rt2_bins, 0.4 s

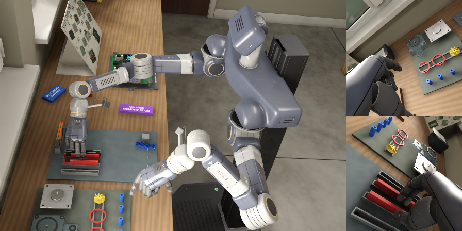R 636 32 61, 1 7 -100, 13 99 8, 15, tips 15 32 124, 24 62 126, 6 62 125, -10 40 66, -21 39 60. L 431 396 251, 1 1 -100, -100 0 -1, 72, tips 15 13 123, 15 -106 123, 6 -43 74, -10 -40 66, -21 -39 59. Base. Camera 629 1199 1293, -21 -72 -66, -98 18 11

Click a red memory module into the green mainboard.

0 128 129 115 121 130 128 216 128 128 128 128 128 128 128 128 128 128 128 128 128 128 128 128 128 128 128 128 128 63 128 128 128 128 128 128 128 128 128 128 128 128 128 128 128 128 128 128
